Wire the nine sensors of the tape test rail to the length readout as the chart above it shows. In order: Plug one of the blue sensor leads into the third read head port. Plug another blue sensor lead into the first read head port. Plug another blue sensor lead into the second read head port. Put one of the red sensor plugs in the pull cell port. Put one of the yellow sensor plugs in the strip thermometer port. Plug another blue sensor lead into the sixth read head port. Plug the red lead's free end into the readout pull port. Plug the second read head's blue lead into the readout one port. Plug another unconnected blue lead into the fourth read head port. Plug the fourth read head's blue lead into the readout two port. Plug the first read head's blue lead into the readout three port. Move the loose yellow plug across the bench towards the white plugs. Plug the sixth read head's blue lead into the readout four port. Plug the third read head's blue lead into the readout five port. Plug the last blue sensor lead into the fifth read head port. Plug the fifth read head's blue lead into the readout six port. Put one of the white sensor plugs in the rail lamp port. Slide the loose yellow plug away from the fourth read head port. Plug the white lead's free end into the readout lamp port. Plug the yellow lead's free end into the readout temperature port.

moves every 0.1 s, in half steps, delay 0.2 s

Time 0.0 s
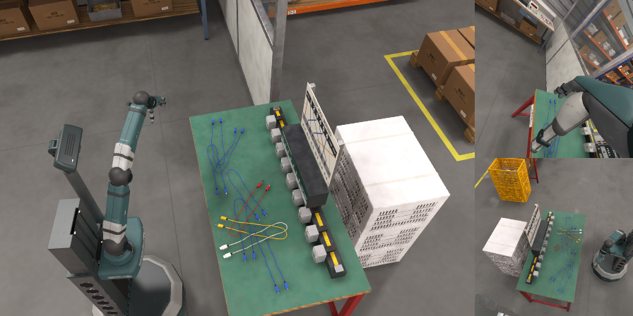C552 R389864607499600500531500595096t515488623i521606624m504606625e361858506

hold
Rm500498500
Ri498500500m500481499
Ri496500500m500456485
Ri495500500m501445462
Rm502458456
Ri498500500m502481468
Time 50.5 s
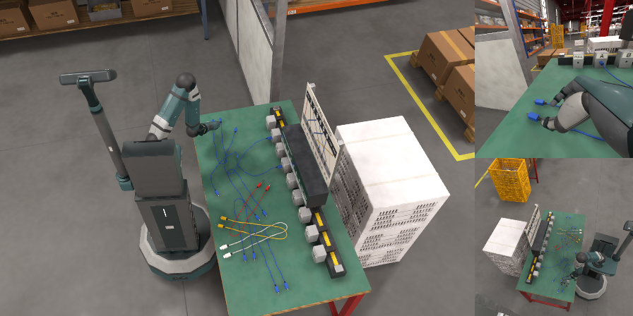C552 R451952666493569572600500510016t515525625i515569626m506543574e428830626

hold
hold
R501506518503498500500
R501512538506496500500
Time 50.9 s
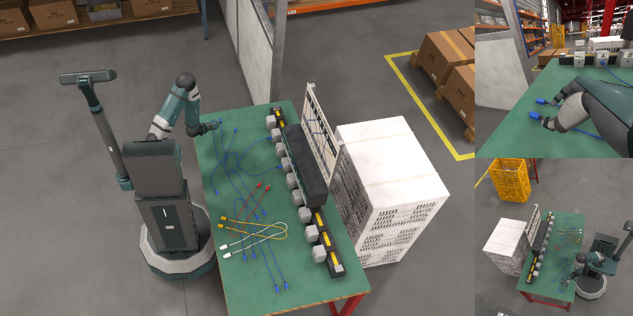C552 R450952667492569572599500510016t515525625i515569626m506543574e428830626

R500520550506494500500
R500524547506494500500
R499528531
R500530517
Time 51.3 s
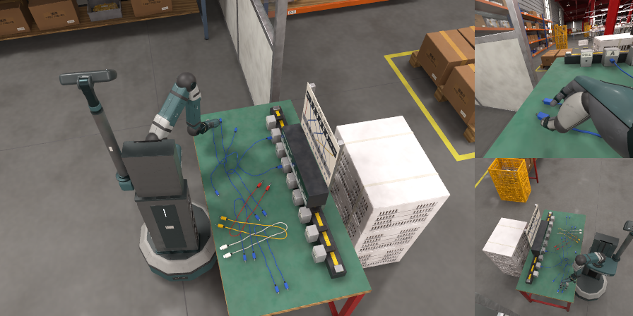C552 R450957676490566574599500514016t515525625i515569626m506543574e428835631

R500526506501500501500
R501518501
R500510500
R500506500
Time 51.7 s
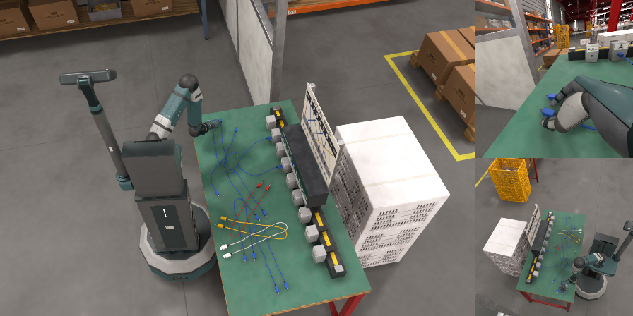C552 R450961678489565575599500514016t515525625i515569626m506543574e430841635

hold
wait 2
Rt499506500i500495500
hold
Rt499507500i500494500
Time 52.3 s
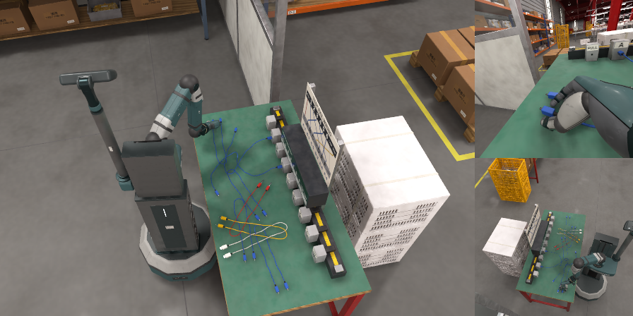C552 R450962678489565575599500514016t516525625i515569626m506543574e430842635

Rt499506500i500494500
Rt499506500i500494500
Rt499506500i500494500
Rt499506499i501493499
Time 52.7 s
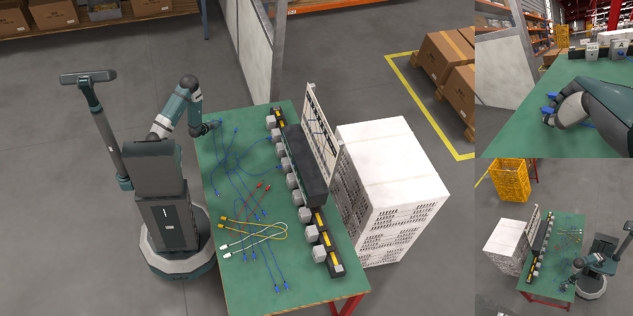C552 R450962678489565575599500514005t516532625i516562626m506543574e430842635

Rt499508497i501492497
R500504500t501520492i504480492m500500497
Rt502531485i505471485
Rt502533484i505469484m500500497
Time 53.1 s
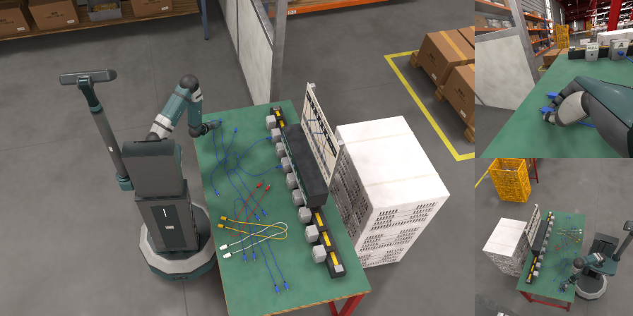C552 R450962678489565575599500514002t517535625i516559626m506543574e430842635

Ri504468483m500500497
Rm500500497
Rm500500497
Rt503532484m500500497
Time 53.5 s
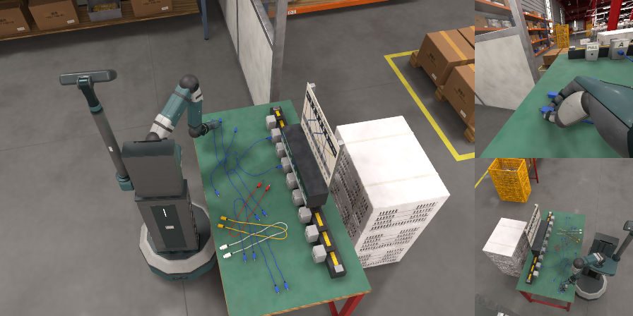C552 R450962678489565575599500514000t517537624i516559625m506543569e430842636

R501486499
R501458499m500500497
R506424492501504501500t503529487i506471486m500500497
R517398481501510507500t502522491i504477490
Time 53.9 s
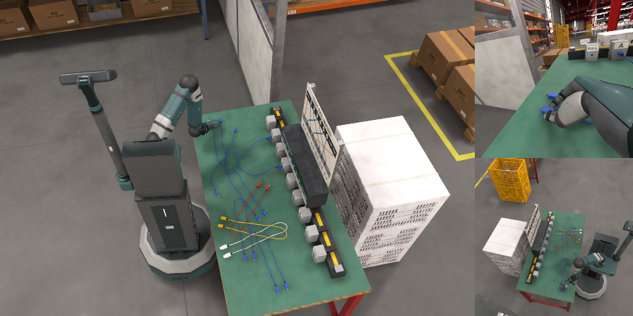C552 R450956678489565575599500514000t516537624i516559625m506544566e429838633

R538400458503522514500t501514495i503484494m500501497
R559420435505536523500t501518493i503481492
R577448418508546531500t502522492i504478491
R585472410509552533500t503525490i505475489m500501500
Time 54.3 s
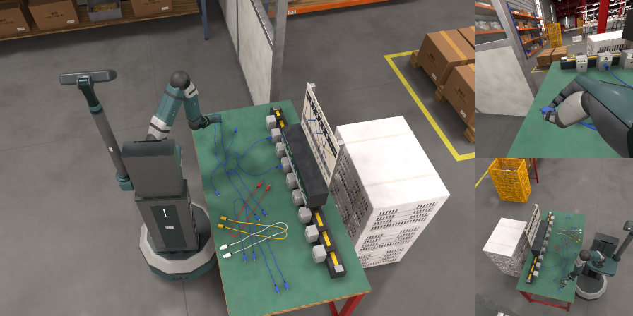C552 R460937668496562578599513495001t516536624i516559625m506545562e421819615

R590488406511554531500t503528488i505472487
R593498403512556530500t503531485i506470484
R594502401514558531500t504532484i507468483
R594504399515558530500i506468483
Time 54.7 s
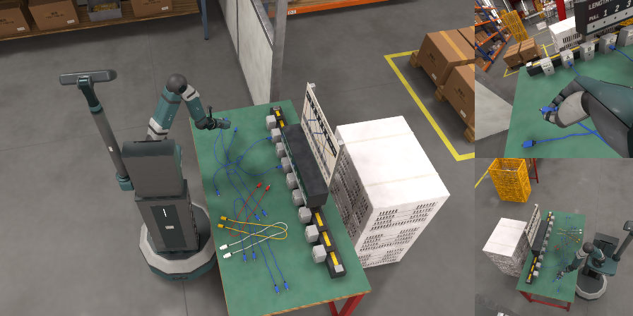C552 R476935652511557581587534464001t516536624i516559625m506545563e422814602

R593502400515558527500
R593502397515556527500
R593504397515556524500
R591510399517556523500
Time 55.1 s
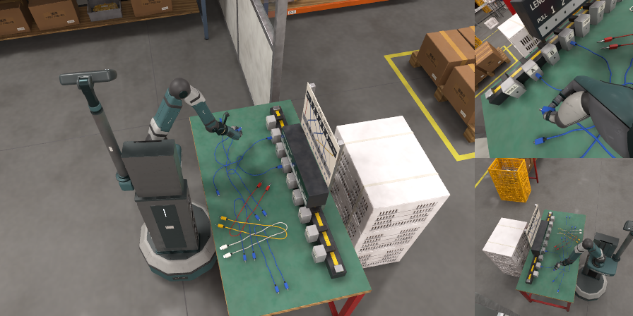C552 R496935633532553579557555439000t516537624i516559625m506545563e426813595

R591526401517554523500
R590544408515550522500
R588562427512540516500
R587574455507526510500
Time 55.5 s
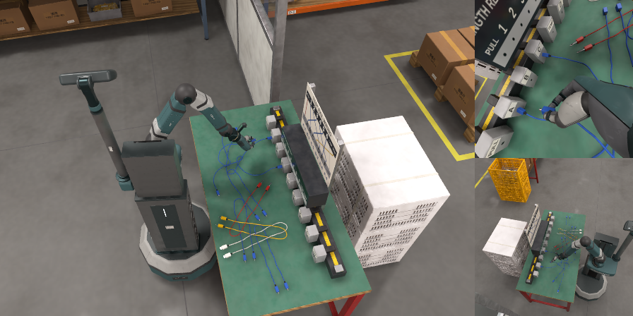C552 R515940615552552568521570431000t516537624i516559625m506545563e436818589

R575570478504514504500
R555552491501506501500
R534532498
R521520499
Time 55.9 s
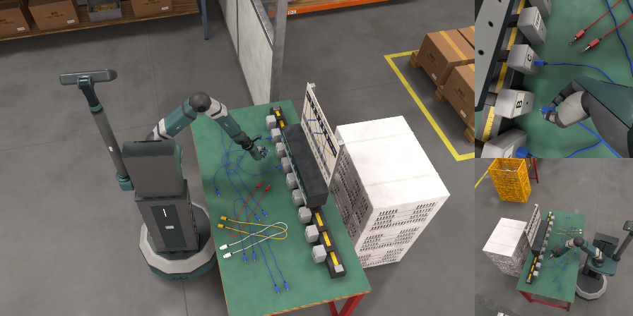C552 R532953610558552563509573432000t516537624i516559625m506545563e450831589

R513512499t503525489i505474488
R506506500t502518493i504481492m500500499
Rt502514495i503484494
R500500500t501515495
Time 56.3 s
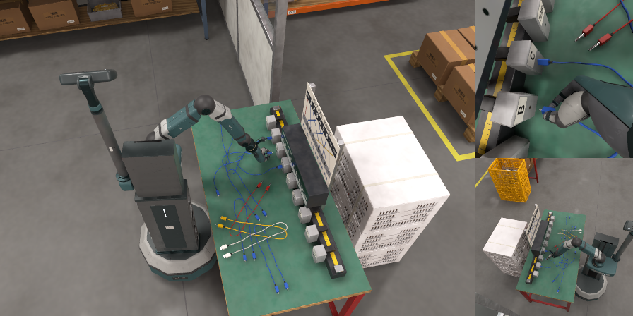C552 R534956610558552563509573432001t516536624i518559626m506545562e452834590

hold
hold
hold
hold
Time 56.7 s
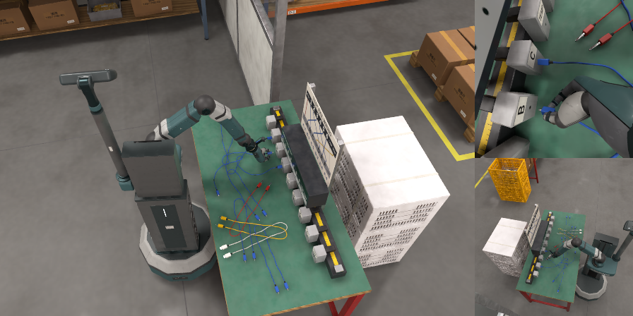C552 R534956610558552563509573432002t516535624i516559626m506545562e452834590

hold
R507500502503506500500
R513498502506508500500t503516494m500500501
R517498503504506502500
R517500503
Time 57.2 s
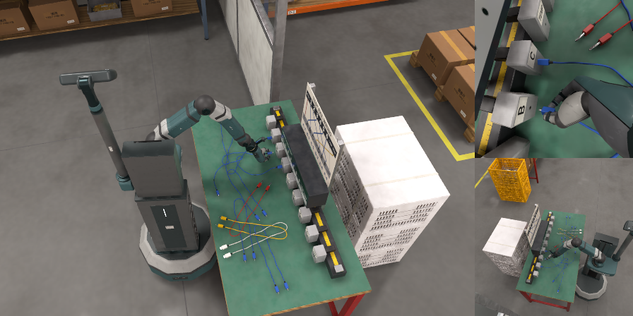C552 R535955610560550562507574433002t516536624i516559626m506545562e453835590

R517500503
R514500503
R511498503
R508498503
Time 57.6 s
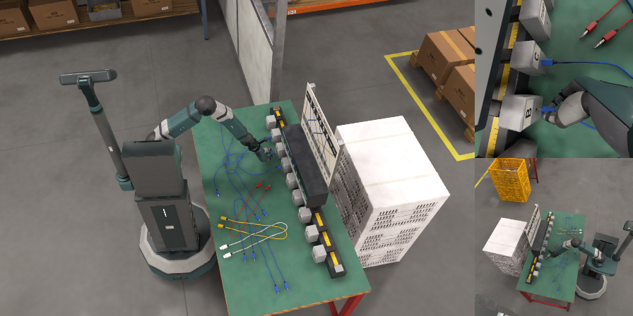C552 R539955611560551562506575434001t517536624i516559626m506545562e454836590

R508498503t503519493i503481492
Rt504522492i504478491
Rt505525490i504475489
Rt505528488i505473487
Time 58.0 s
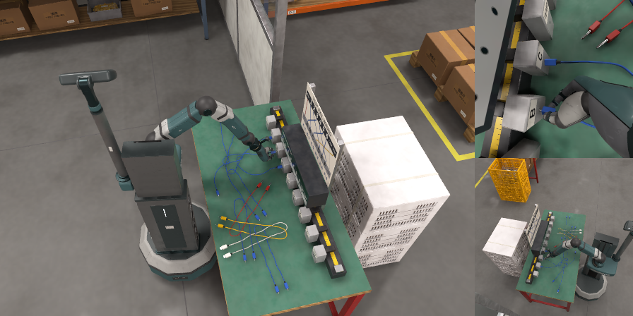C552 R540955611560551562506575434001t516536624i517559625m506545562e454836590

Rt505531486i506470485
Rt505532485i507469484
Ri506468483
hold
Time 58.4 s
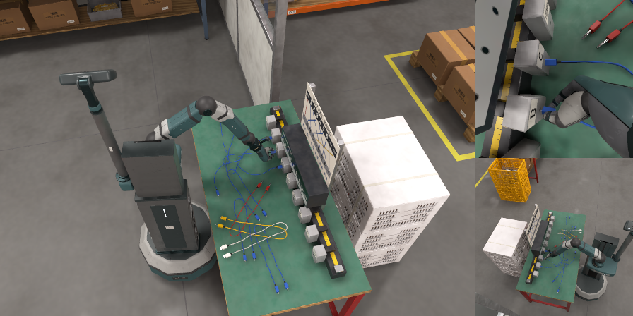C552 R540955611560551562506575434000t516537624i516559625m507545562e454836590

hold
hold
hold
hold
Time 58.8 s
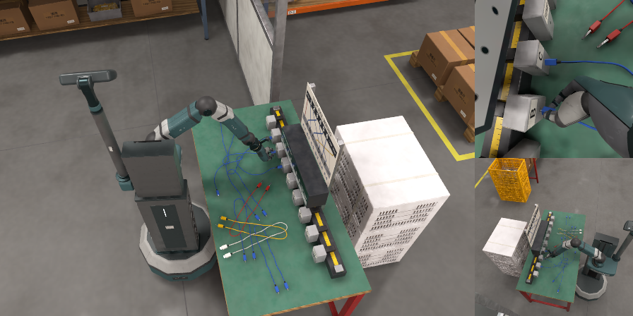C552 R540955611560551562506575434000t517538624i516558625m507545562e454836590

R507500502t504532484i507468483
R510498502t504533483i507467482
R514498503i508466481
R515498505i507466481
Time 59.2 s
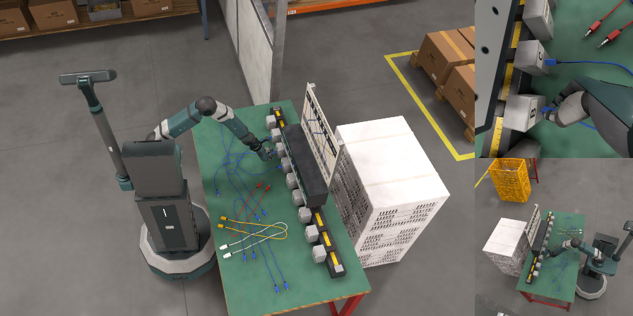C552 R540955611560551562506575434000t517538624i516558625m507545562e454837590

R517498506
R518498507
R520496509
R520498509
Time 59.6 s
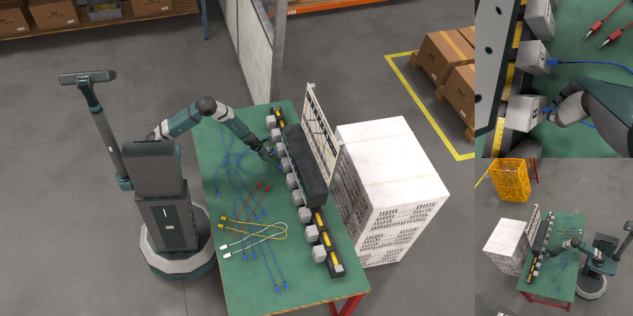C552 R541955612560551562505575434000t516538624i516559625m507545562e455837590

R517496509
Rt505534482
hold
hold
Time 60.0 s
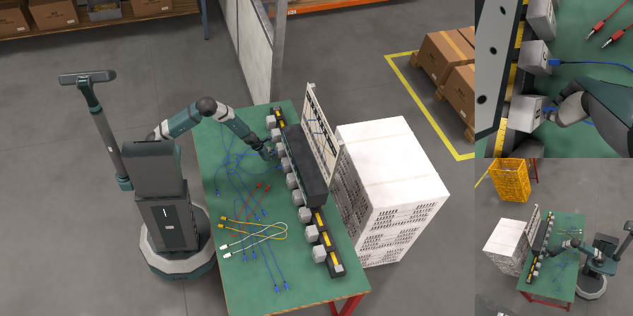C552 R542955612559551562505575434000t515538624i515560626m507545563e455837590

Rt505531484i507465481
R507500504t502516494i503482494
R500500500t500499500i500499500
R500500500t500497500i500502500
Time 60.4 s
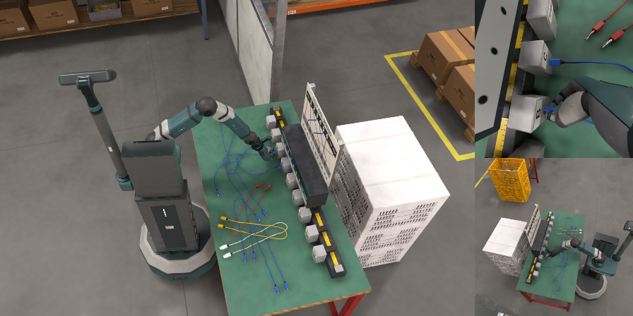C552 R542955612560551562505575434000t514538624i515561626m507545563e455837590

Rt500496500i500504500
Rt500490500i500507499m500499503
R499498499i500507499
R489492488500502500500t501493500i500502499m500499508
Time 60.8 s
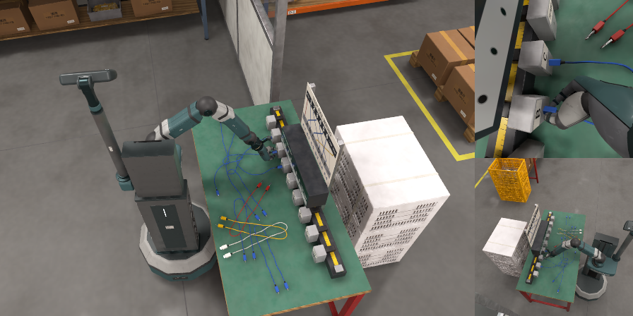C552 R542955612560551562506575434010t514531624i515567626m507545564e455837590

R476480478500504500500i500499500
R464464474500504500500m500500506
R457454472500504500500m500500502
R459454475500504500500t500500501m500500502
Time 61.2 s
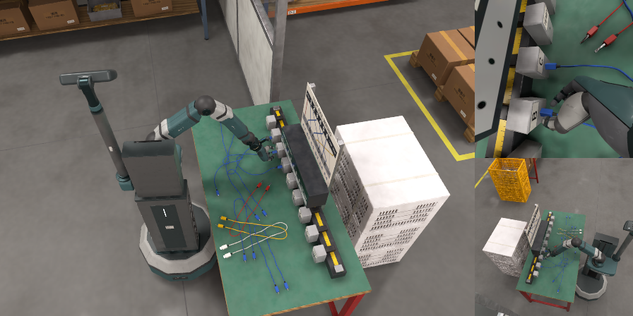C552 R537949607561550561505575434014t515527624i515568625m507544571e451832588

R466460482m500500502
R478472488500502500500
R485482493
R493490496
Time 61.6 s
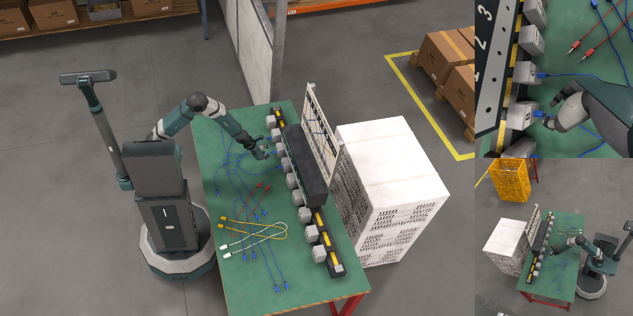C552 R531942604563550560503575434014t515527625i515567625m507544573e443824586

R496496498m500500501
hold
R500498500
hold
hold
